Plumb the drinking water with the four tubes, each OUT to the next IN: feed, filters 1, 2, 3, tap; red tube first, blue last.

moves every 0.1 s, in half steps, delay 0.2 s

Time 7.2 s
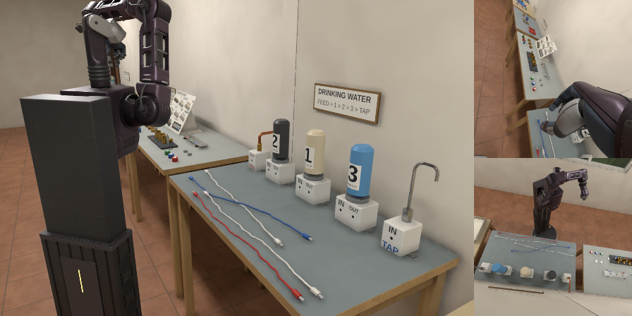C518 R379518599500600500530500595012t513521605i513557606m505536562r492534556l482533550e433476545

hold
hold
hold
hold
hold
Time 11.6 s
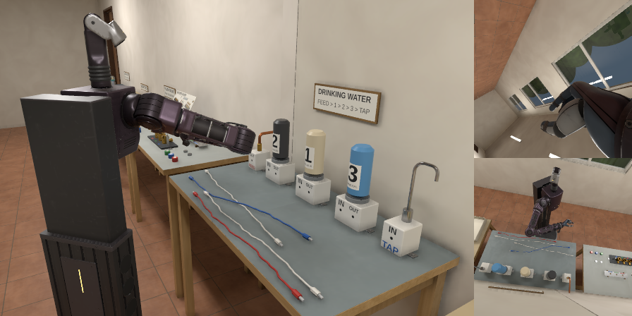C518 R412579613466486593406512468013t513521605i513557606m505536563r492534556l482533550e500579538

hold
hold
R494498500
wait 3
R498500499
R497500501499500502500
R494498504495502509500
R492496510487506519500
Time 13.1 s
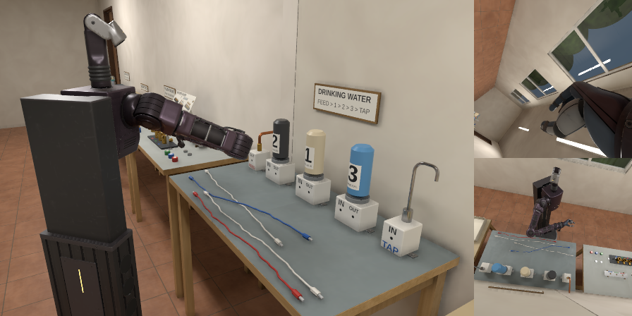C518 R410578616476493597404486475013t513521605i513557606m505536563r492534556l482533550e494589539

R530520530442536590500e426598463
R545538527437540598500
R563558519434546606500
R576582506433552608500
R587606489433558610500
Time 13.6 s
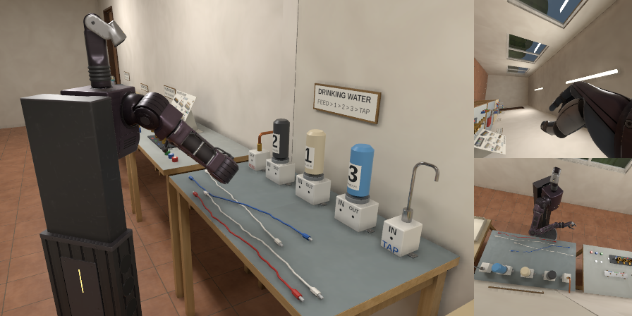C518 R418583623495529595437425520013t513521605i513557606m505536563r492534556l482533550e478610530

R593626468433562608500
R592638446435566602500
R587646423439568597500
R575642406443570586500
R561632395450566573500
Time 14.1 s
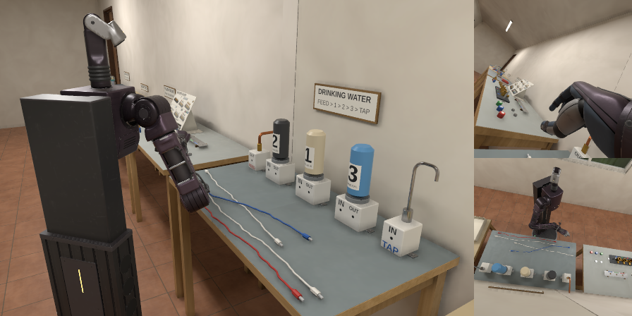C518 R438611616490570570529434570013t513521605i513557606m505536563r492534556l482533550e454622507

R548616392455562560500
R536594400463552548500
R524572415470542536500
R515548440479530522500
R506526466488516510500
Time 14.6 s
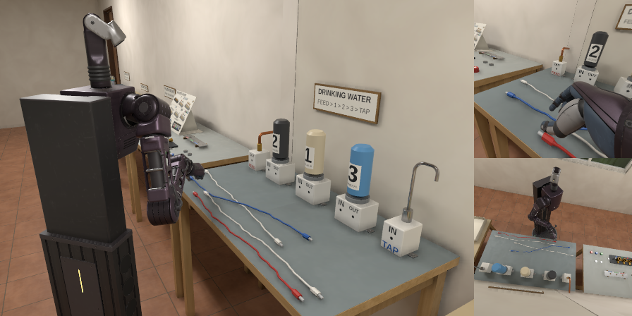C518 R451639591477583551583490555013t513521605i513557606m505536563r492534556l482533550e435620489

hold
hold
hold
R499500504500500500500
R499502504
R497512520e511508517
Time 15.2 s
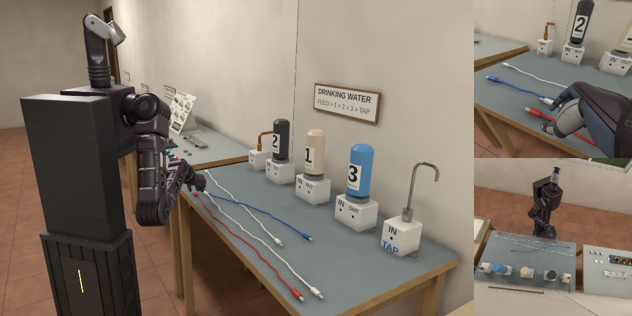C518 R452644585475585547588500547013t513521605i513557606m505536563r492534556l482533550e433620487

R496524539e526512533
R496534547e536514541
R496538545498498499500e538510537
R498538529e523506523
R498532516e510502512
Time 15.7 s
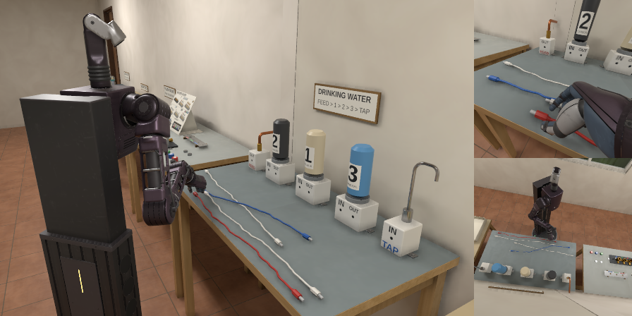C518 R452650592475585547588500547013t513521605i513557606m505536563r492534556l482533550e438622493

R499522504
R497510501
hold
hold
hold
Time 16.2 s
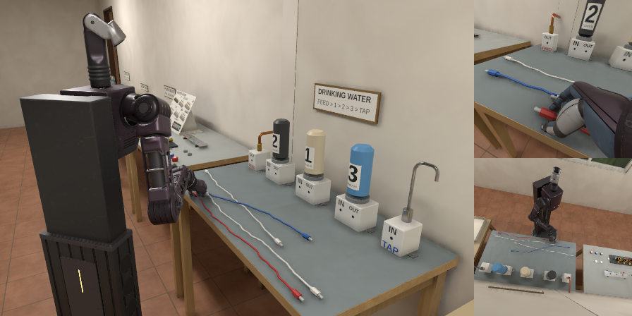C518 R452654594475585546588500547013t513521605i513557606m505536563r492534556l482533550e439622495

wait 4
R499502502
hold
hold
R499504504t500506500i501494500
R499506504
Rt499506500i500493500
Rt499506500i500493500
Rt499504499i500497499
Rt500511496i502487495m500500499r500500499l501500499
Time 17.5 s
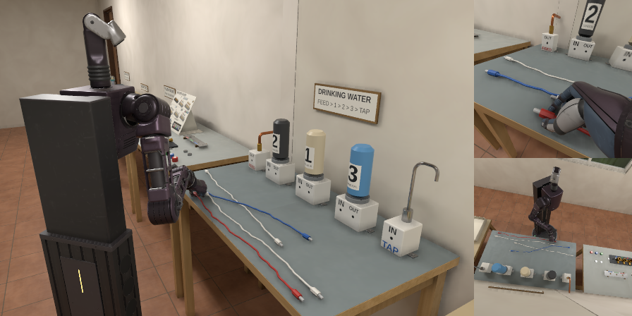C518 R452654595475585547588500547006t513526605i513552607m505536562r492534556l482533550e439622495

Rt501522491i504477489m500500497r500500497l501500498
Rt503530486i506471484
Ri505472485m500500497l501500498
R499502502m500500497r500500498l500500498
R499488502r500500498
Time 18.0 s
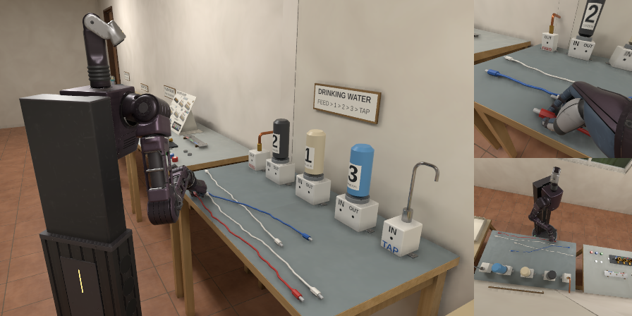C518 R452654594475585547588500547003t514527604i513549605m505537560r492534553l483533548e439622495

R499468502m500500497r500500498l500500498
R499442502t502526489i505475488r500500498
R499430502t501518494i503483493m500500497r500500498l500501498
R497430501t500514495i502486495r500500498
R497442501m500500498r500501498l500501498
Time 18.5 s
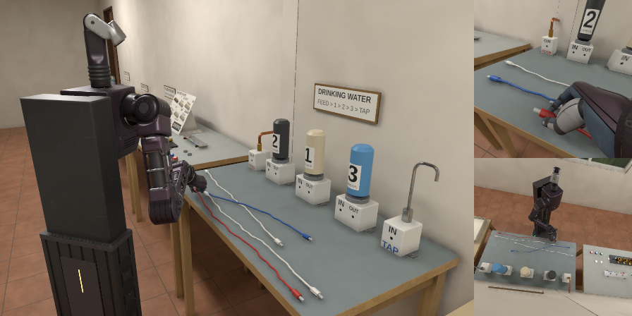C518 R452646594475585546588500547003t514527604i514550606m505537556r492533550l482533545e440622496

R499464502t502514495m500501498
R499484502t503514496l500501499
hold
Rr500501499l500501499
hold
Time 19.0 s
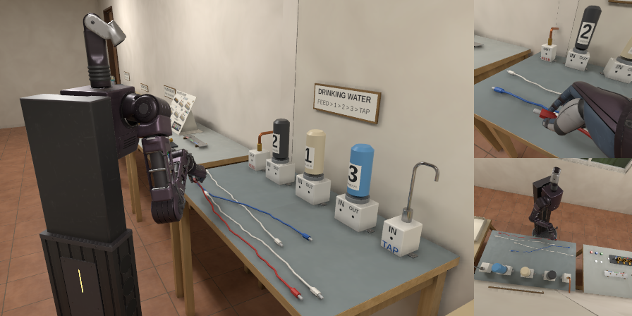C518 R452638594475585546588500547004t513527605i513550606m505538553r492534548l482535543e441623498

B502502502
B509507507
B520515515
B530524523
B539531530
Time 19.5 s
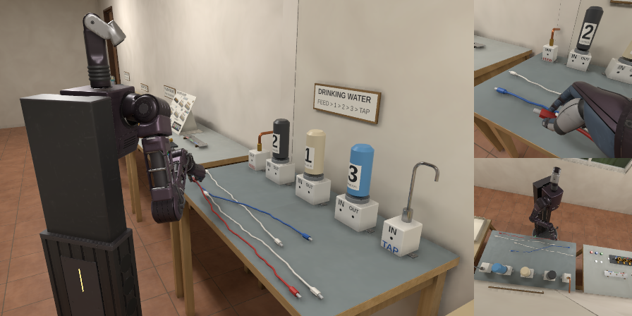C518 R449637599474585546587500549004t513527605i513550606m505538553r492535547l482535543e440623503

B545537535
B549540538
B552542540
B552542540
B548539538
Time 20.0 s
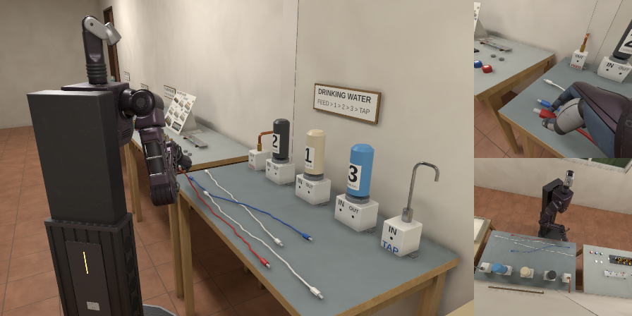C518 R426638634469585542580500560004t513527605i513550606m505538553r492535547l482535543e429623537

B543535534
B536529528
B528523522
B518514514
B508506506
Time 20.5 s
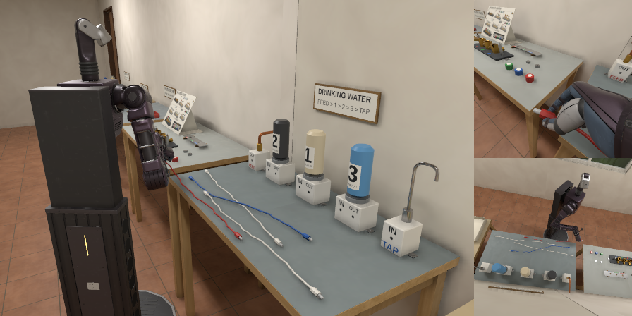C518 R401638663464585538573500568004t513527605i513550606m505538553r492535547l482535543e416623567

hold
hold
hold
hold
Rt503515495i502486495r499501500
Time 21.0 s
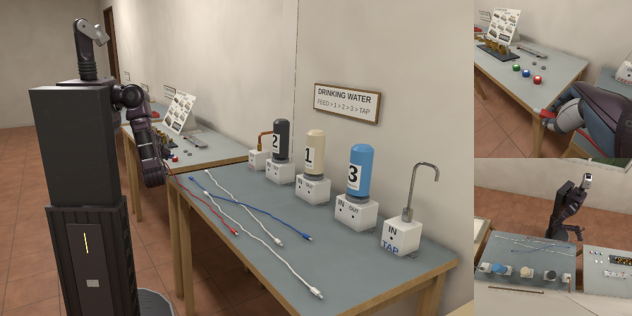C518 R400638665463585538572500569004t513527605i513550606m505538553r492535547l482535543e415623569

hold
hold
hold
hold
R512500501500508500500
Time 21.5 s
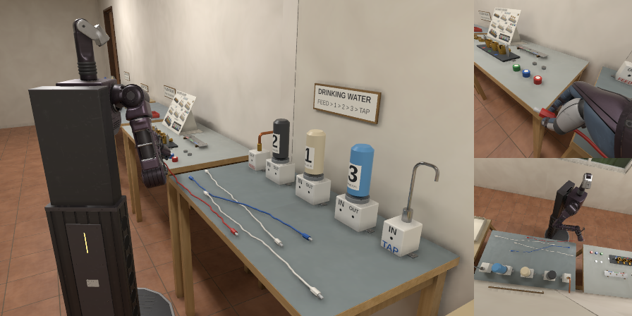C518 R399638665464585538572500569004t514527605i513550606m505538553r491536547l482535542e414623569

R530500499501516498500
R552500500503528500500
R564500499503534500500e489500492
R572500499504540498500e504498498
R574500499504542498500e509500504
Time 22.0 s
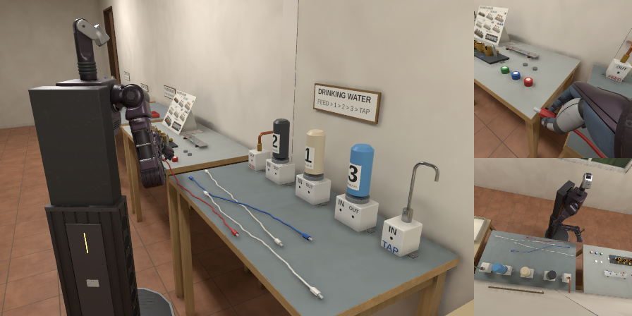C518 R408638665470584544582499557004t515527605i513550606m505538553r491536547l482535542e412623568

R575500501504544498500e497504508
R575500501506546499500t500514495e481508513
R572500502504546498500t500516494i503484494
R569500500504544498500t500519493i503482492
R568498501504544498500t501521492i504479491
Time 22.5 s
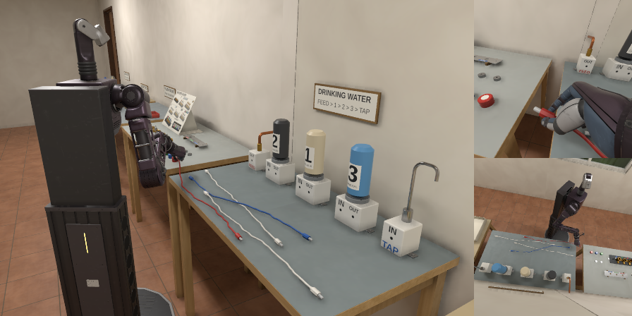C518 R426638666488583555597497525004t514527604i513550606m505538553r491536547l482535542e411624570

R568500501504544498500t502524490i505476489e466510535
R568500501504544498500t502521492i504479491e468510541
R566500500504544498500t502524490i504477489e476508544
R568500501504544498500t502527488i505474487e476508552
R568498501504544498500t503529486i505472485e466506562
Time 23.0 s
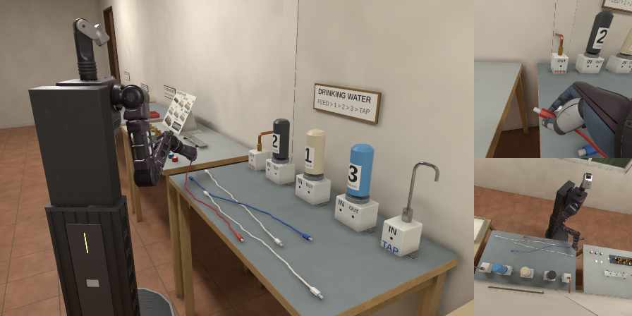C518 R443638666509581558599496491004t514527604i514550606m505538553r491536547l482535542e404626579

R567500503506544499500e470504567
R567500503506544499500
R567500503504544498500
R569498502504544498500t503525489i505474487e497494574
R569498502504544498500t503527488i505472486e498490579
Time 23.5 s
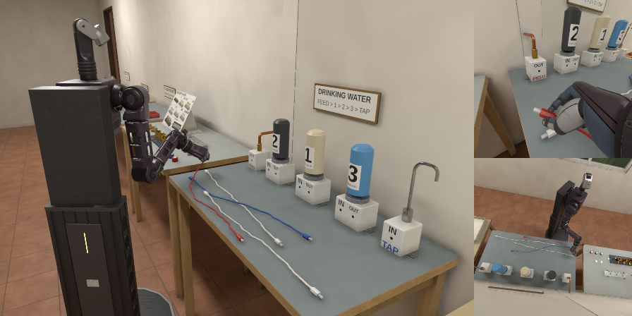C518 R461638666529579554590497456003t514528604i514550606m505538553r491536547l482535542e400627593

R571498504504544498500t504528487i506471485e503486583
R574498503504544498500e510480586
R577498503504544498500e509472592
R577500503504544498500e511466596
R575500504504542498500e518458596
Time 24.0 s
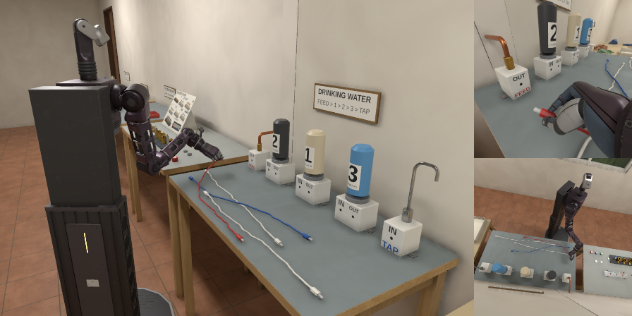C518 R479638666548577543569498427003t514528604i513550606m505538553r491536547l482535542e401623612

R572506509505534496500e526458584
R568510514505524496500e537460565
R559516517505514493500
R552516517505510493500
R542518517505506493500
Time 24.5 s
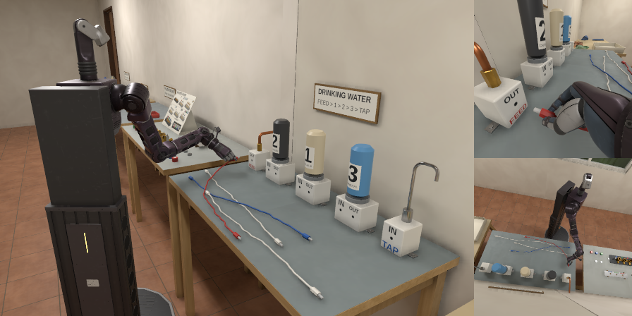C518 R496640669559574533549499413003t514528604i513550606m505538553r491536547l482535542e408614630

R536514515505502493500
R522510511t501521492i504478490r500500499
Rt501513496i503486495
hold
hold
